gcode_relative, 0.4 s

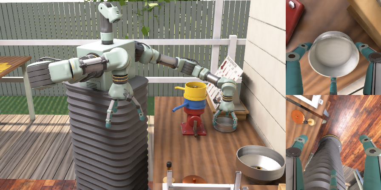R 341 -327 350, 0 0 -100, -90 -44 0, 142, tips 0 -81 147, 70 41 147, -70 41 147. L 546 454 39, 0 0 -100, -17 99 0, 121, tips 0 70 147, 59 -34 147, -59 -34 147. Base. Camera 986 -1193 861, -50 79 -36, 85 53 -1

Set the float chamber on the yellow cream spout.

T1 G91 G1 X0.0 Y0.0 Z0.0 A0.0 B0.0 C0.0 S141.5
T2 G91 G1 X-0.1 Y-0.3 Z5.6 A0.0 B0.0 C0.0 S101.3
T2 M100 (thumb) 0.0 -11.7 2.1
T2 M100 (index) -15.1 8.6 1.1
T2 M100 (middle) 15.3 8.7 1.1
